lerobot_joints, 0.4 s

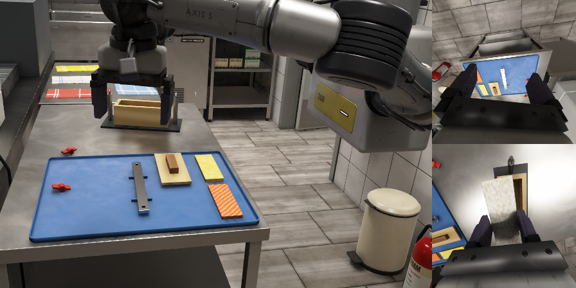R joints 96 79 -93 100 -98 75 31, 513 -519 1042, 34 -5 -94, -16 -99 -1, 50. L joints 118 39 -109 80 112 -93 110, 592 270 1179, 1 -2 -100, 95 -31 1, 94. Torso joints 324. Base. Camera 633 960 1415, -23 -89 -39, -97 23 6
{"right_j1.pos": 95.7, "right_j2.pos": 79.4, "right_j3.pos": -93.0, "right_j4.pos": 100.2, "right_j5.pos": -98.3, "right_j6.pos": 74.7, "right_j7.pos": 31.1, "right_grip.pos": 53, "left_j1.pos": 118.5, "left_j2.pos": 39.2, "left_j3.pos": -109.1, "left_j4.pos": 79.9, "left_j5.pos": 111.9, "left_j6.pos": -92.5, "left_j7.pos": 109.9, "left_grip.pos": 100, "t1.pos": 323.9, "forward.pos": 0.0, "left.pos": 0.0, "turn_left.pos": 0.0}

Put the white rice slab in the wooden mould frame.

{"right_j1.pos": 93.6, "right_j2.pos": 79.5, "right_j3.pos": -99.5, "right_j4.pos": 97.3, "right_j5.pos": -101.2, "right_j6.pos": 66.5, "right_j7.pos": 33.7, "right_grip.pos": 50, "left_j1.pos": 118.4, "left_j2.pos": 39.2, "left_j3.pos": -109.1, "left_j4.pos": 80.0, "left_j5.pos": 111.9, "left_j6.pos": -92.4, "left_j7.pos": 109.9, "left_grip.pos": 100, "t1.pos": 325.1, "forward.pos": 0.0, "left.pos": -0.2, "turn_left.pos": 0.0}
